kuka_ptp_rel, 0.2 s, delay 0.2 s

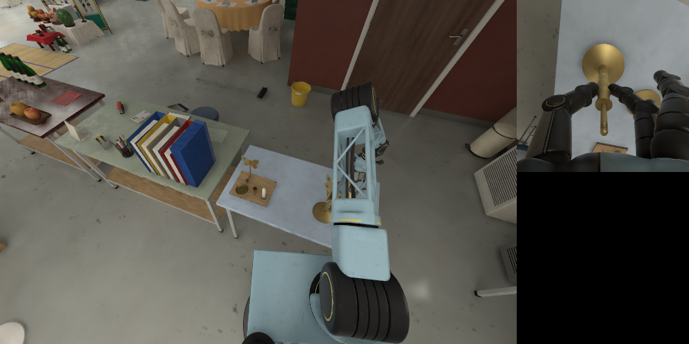R joints 2 70 -35 86 54 41 121, 731 -309 161, 0 -1 -100, -100 3 0, 13, tips 0 -18 176, 30 94 176, 0 18 178, -30 95 176. Torso joints 730. Base. Camera 14 207 1132, 59 4 -81, 7 -100 0

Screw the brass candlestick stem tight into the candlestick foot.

PTP_REL {A1 0.75, A2 -0.50, A3 1.25, A4 -0.01, A5 -1.50, A6 -0.86, A7 -5.90}
GRIP(15.9)
SET_middle({middle_x 0.0, middle_y 2.6, middle_z -0.5})
SET_base({forward 0.0, left 0.0, turn_left 0.04})
